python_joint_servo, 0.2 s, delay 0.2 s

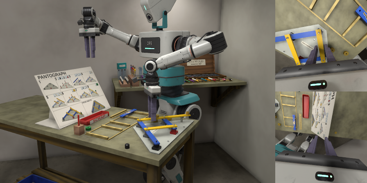R joints 119 35 -95 87 -67 103 29, 470 -179 337, 1 0 -100, 43 -90 0, 31. L joints 105 70 -124 123 -97 70 34, 359 315 49, 0 0 -100, -32 -95 0, 31. Torso joints 316. Base. Camera 1026 1241 435, -52 -83 -22, -84 54 -2
right.servo_j([2.082, 0.613, -1.651, 1.521, -1.163, 1.797, 0.498])
right.gripper.move(0.031)
left.servo_j([1.827, 1.219, -2.166, 2.145, -1.699, 1.226, 0.599])
left.gripper.move(0.031)
torso.move(0.316)
base.move(0.000, 0.000, 0.000)

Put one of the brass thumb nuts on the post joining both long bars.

right.servo_j([2.088, 0.661, -1.634, 1.734, -1.281, 1.675, 0.512])
left.servo_j([1.929, 1.261, -2.081, 2.183, -1.586, 1.371, 0.572])
